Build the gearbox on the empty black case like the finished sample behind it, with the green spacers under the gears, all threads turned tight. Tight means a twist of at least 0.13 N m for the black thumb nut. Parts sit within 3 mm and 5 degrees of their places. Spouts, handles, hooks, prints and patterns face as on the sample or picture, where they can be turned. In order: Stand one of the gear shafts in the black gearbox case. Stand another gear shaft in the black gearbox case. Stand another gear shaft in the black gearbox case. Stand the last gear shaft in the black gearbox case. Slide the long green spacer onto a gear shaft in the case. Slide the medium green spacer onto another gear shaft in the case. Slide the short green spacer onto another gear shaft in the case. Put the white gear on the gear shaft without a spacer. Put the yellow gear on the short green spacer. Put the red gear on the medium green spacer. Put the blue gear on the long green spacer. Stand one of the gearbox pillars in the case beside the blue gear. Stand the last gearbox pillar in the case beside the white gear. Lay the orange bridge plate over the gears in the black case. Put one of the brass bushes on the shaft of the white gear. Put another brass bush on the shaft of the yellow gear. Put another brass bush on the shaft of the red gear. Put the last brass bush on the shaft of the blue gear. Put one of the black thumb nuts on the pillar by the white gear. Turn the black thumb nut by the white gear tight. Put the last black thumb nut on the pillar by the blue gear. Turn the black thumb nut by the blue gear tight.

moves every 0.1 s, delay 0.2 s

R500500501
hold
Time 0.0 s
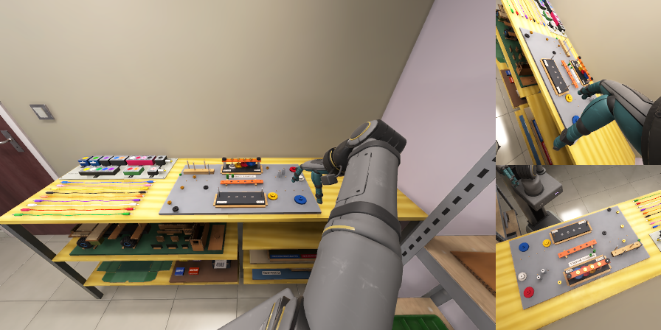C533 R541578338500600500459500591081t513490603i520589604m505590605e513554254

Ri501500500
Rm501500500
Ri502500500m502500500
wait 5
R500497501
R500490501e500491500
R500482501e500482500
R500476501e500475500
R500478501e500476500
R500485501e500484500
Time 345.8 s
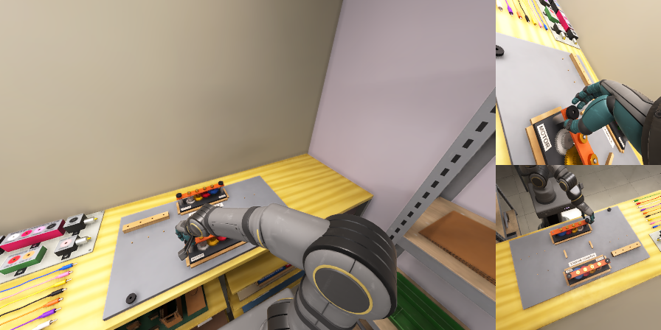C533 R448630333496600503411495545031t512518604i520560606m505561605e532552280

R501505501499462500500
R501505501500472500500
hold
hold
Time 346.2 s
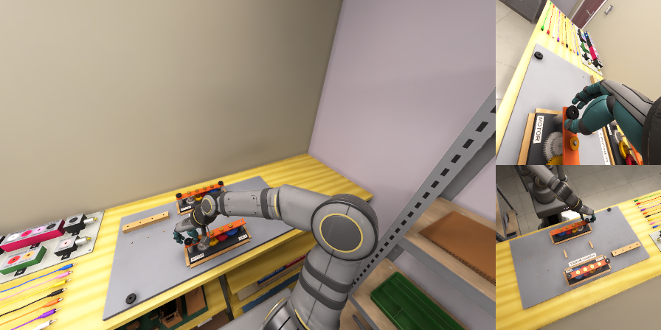C533 R448631333495600500400495507031t512518604i520560606m505561605e540559296

R501500501500498499500
hold
R500500500500500500500
Rt500504501i500494500m500495500
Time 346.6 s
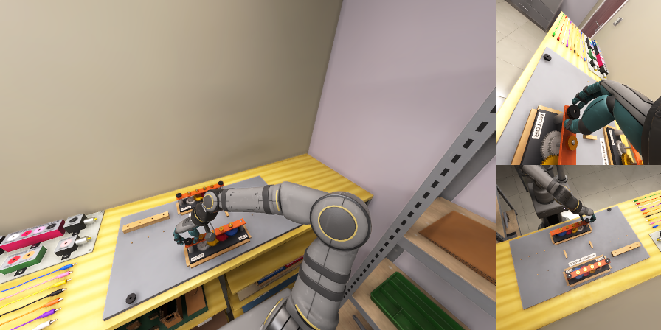C533 R448632333495600500400495501030t512518604i520560606m505561605e540560299

Rt500504500
Rt500505500i500494500m500495500
Rt500506500i500496500m500495500
Ri500499500m500498500
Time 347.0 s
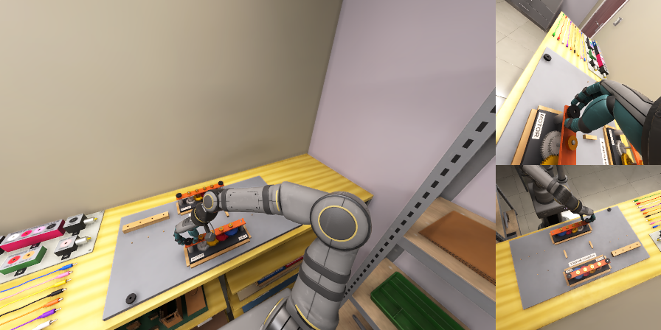C533 R448632333495600500400495501023t512521604i520555606m505556605e540560298

Rt500504500m500501500
Rt501508498i499493498m500495498
Rt502517494i498488496m500490496
R500500501500503500500t503522491i497485495m500487495
R500500501500511500500t502521492i498487496
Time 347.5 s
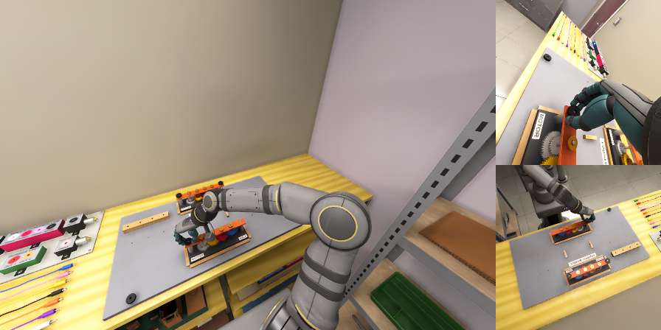C533 R448632333495600500400495501017t512524604i521553606m505555605e540560298

R500499501500519500500
R501499500500525500500i498487496
R501499500500527500500t503520493i497488496
R501499500500529500500t503517494i497490496m499490496
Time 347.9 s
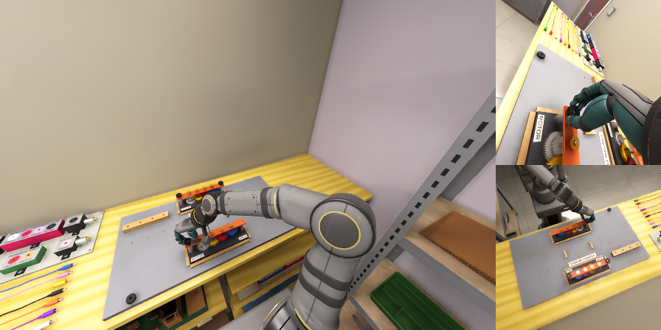C533 R448632333495600501402495519016t512525604i521552606m506554605e538556291

R500500501500528500500t503515495i497491497m499491497
R500500501500526500500t503514496i498491497m499492497
R500501500500521500500t502513496
R501500501500513501500m500493497
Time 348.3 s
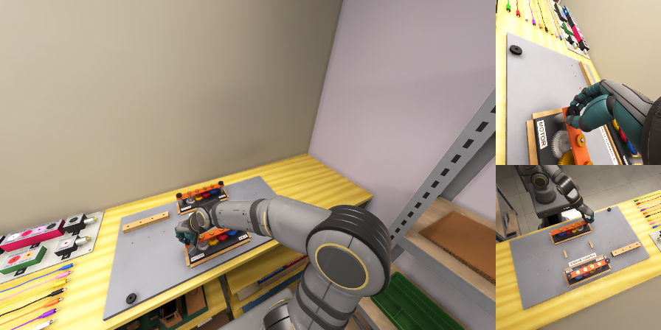C533 R448632333496600503415495553017t513524604i520553606m505554605e531552279

Rt501513496i498491497
hold
Rt501515496i498490497m500492497
Rt502516495
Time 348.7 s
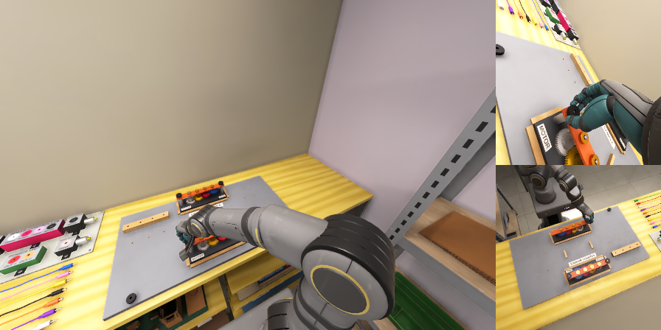C533 R448632333495600503420495560017t513524604i520553606m505554605e529551276

R501499500500504500500m499491497
R501499500500511500500
R501500500500518499500t502515495
R501500500500524499500
R501500500500528500500
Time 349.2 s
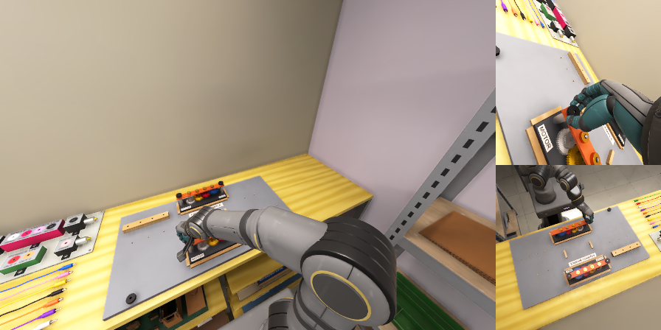C533 R448632333497600504429495570016t513525604i521553606m504554605e528551274

R500500501500530500500t501513496m500492497
R500499501500529501500
R500499501500527500500
R501499501501521500500t502514496i498491497
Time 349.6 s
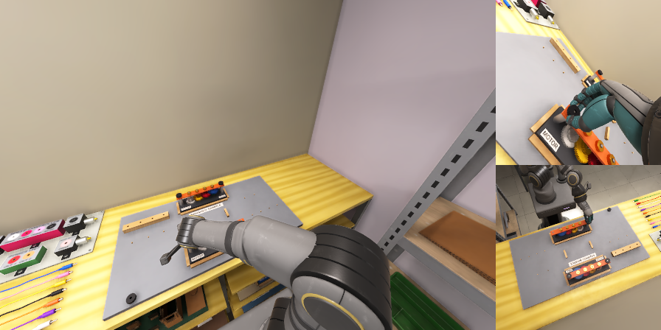C533 R448632333498600504456495590017t512524604i521553606m504554606e523551272

R501499501500513500500
hold
hold
hold
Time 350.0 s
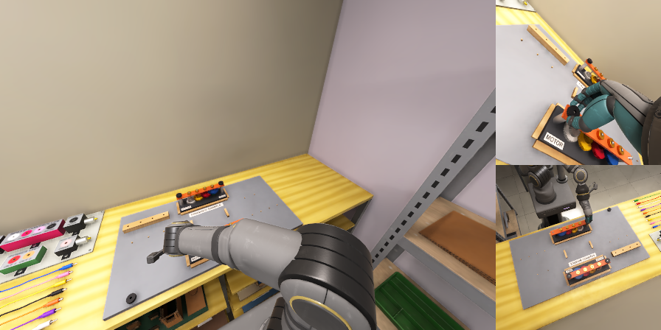C533 R448632333498600505470495595017t512524604i521552606m505554606e521551272

R501500500500508500500
R501500500500516500500
R501500500500523500500
R501499500500527500500
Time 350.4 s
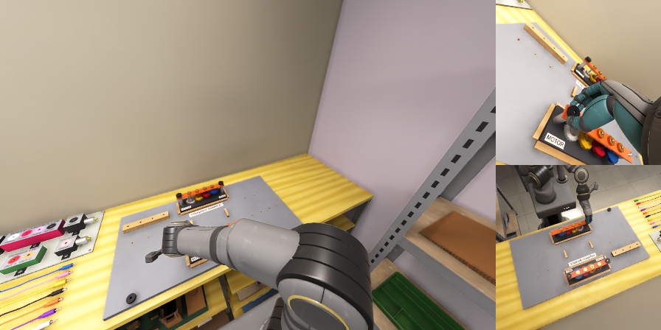C533 R448632333499600505477495597017t512524604i521553606m505554606e519551273

R501499501500529500500
R501500501500529500500
R502500501500528500500
R502500500500525500500
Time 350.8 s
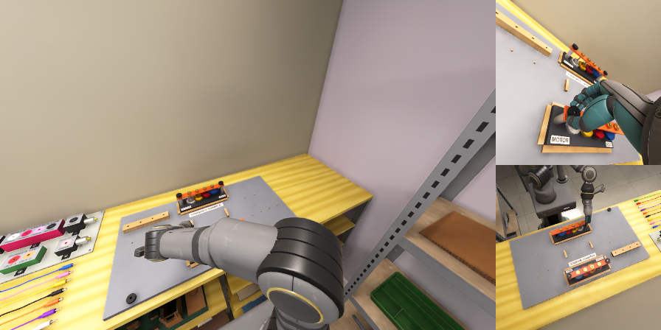C533 R448632333500600505510495599017t512524604i520552605m505554606e513552276

R502500500499517500500
hold
hold
hold
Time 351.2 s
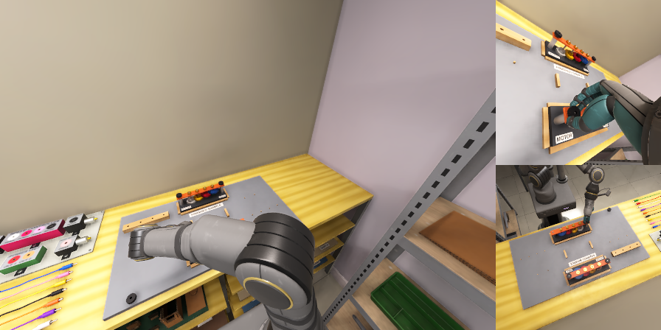C533 R448632333501600505532495595017t511524604i520551605m505555606e508553278

Rt503511497i499494498m500493497
Rt501504499i500498499m500498499
Rt500499500i500501500m500501500
R502499500t500499500i499502500m500501500
Rt500498500i499502500m500502500
Rt500498500i499501500m500502500
Rt500494500i500506500m500505500
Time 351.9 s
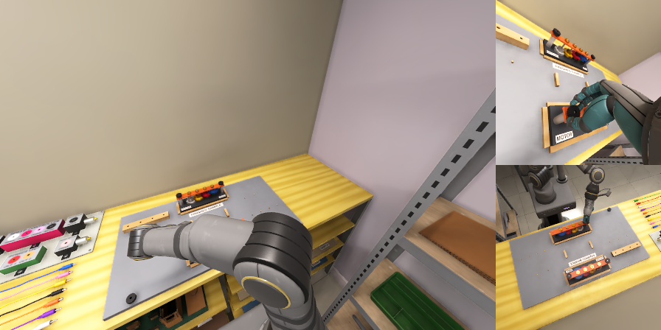C533 R448632333501600505532495595020t511523604i521554606m505556606e508553278

Rt501496500i500507499
hold
Ri499502500
R501500501500498500500t501500500m501500499
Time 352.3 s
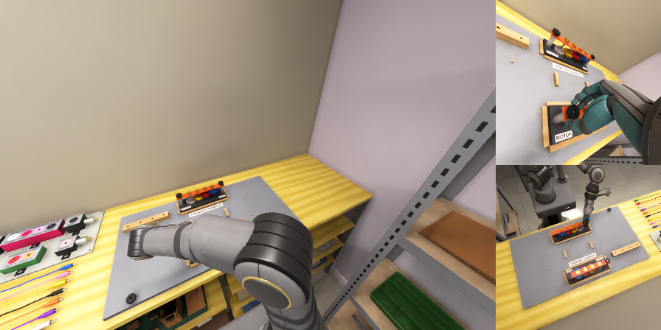C533 R448632333501600505532495595031t511518604i521561605m505561606e508553278

R501500501500488500500
R501499501500475500500i500499500
R501498501500459500500
R501498500500448500500
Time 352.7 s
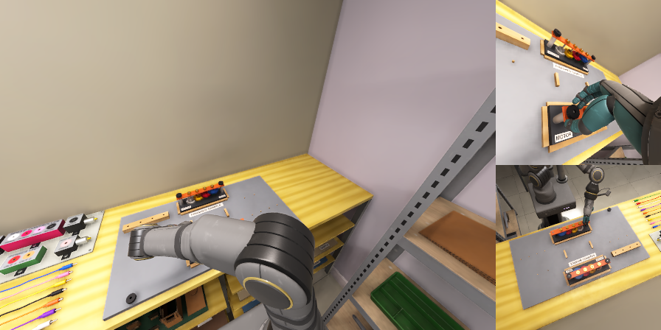C533 R448632333501600505525495597031t512518604i520561605m506561605e511552277

R502499500500444500500
R502500500500444500500e533499491
R501500501500449501500
R500500502500455501500
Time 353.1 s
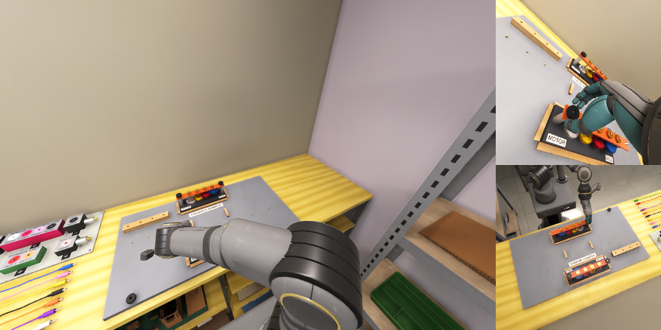C533 R448631333499600504467496594031t512518604i520561605m506561605e522551272

R500500503501468501500
hold
R500500501501493500500
hold
